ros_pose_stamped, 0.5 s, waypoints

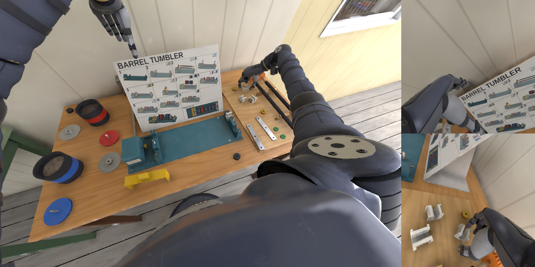R 575 -536 870, 0 0 -100, 69 73 0, 28, tips 15 17 124, 15 76 125, 6 43 74, -10 40 66, -22 39 60. L 610 -28 1179, 0 0 -100, -100 0 0, 96, tips 15 12 123, 21 -106 124, 4 -106 125, -13 -107 122, -28 -104 102. Base. Camera 112 -30 1387, 47 -22 -85, -43 -90 0
right_pose: {position: {x: 0.5748, y: -0.5360, z: 0.8695}, orientation: {x: -0.369, y: -0.929, z: 0.000, w: 0.001}}
right_gripper: {position: 0.0278}
right_thumb: {thumb_x: 0.0148, thumb_y: 0.0170, thumb_z: 0.1244}
right_index: {index_x: 0.0150, index_y: 0.0763, index_z: 0.1253}
right_middle: {middle_x: 0.0063, middle_y: 0.0434, middle_z: 0.0744}
right_ring: {ring_x: -0.0103, ring_y: 0.0404, ring_z: 0.0657}
right_little: {little_x: -0.0217, little_y: 0.0389, little_z: 0.0596}
left_pose: {position: {x: 0.6104, y: -0.0279, z: 1.1789}, orientation: {x: 0.707, y: -0.707, z: 0.000, w: 0.000}}
left_gripper: {position: 0.0960}
left_thumb: {thumb_x: 0.0151, thumb_y: 0.0120, thumb_z: 0.1231}
left_index: {index_x: 0.0211, index_y: -0.1057, index_z: 0.1242}
left_middle: {middle_x: 0.0040, middle_y: -0.1062, middle_z: 0.1253}
left_ring: {ring_x: -0.0125, ring_y: -0.1069, ring_z: 0.1216}
left_little: {little_x: -0.0281, little_y: -0.1044, little_z: 0.1022}
base: {forward: 0.0000, left: 0.0000, turn_left: 0.000}

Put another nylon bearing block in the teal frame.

right_pose: {position: {x: 0.5750, y: -0.5362, z: 0.8652}, orientation: {x: -0.366, y: -0.930, z: 0.000, w: 0.001}}
right_gripper: {position: 0.0209}
right_thumb: {thumb_x: 0.0148, thumb_y: 0.0220, thumb_z: 0.1244}
right_index: {index_x: 0.0150, index_y: 0.0713, index_z: 0.1253}
right_middle: {middle_x: 0.0056, middle_y: 0.0436, middle_z: 0.0748}
right_ring: {ring_x: -0.0104, ring_y: 0.0408, ring_z: 0.0650}
right_little: {little_x: -0.0215, little_y: 0.0394, little_z: 0.0597}
left_pose: {position: {x: 0.6104, y: -0.0282, z: 1.1791}, orientation: {x: 0.707, y: -0.707, z: 0.000, w: 0.000}}
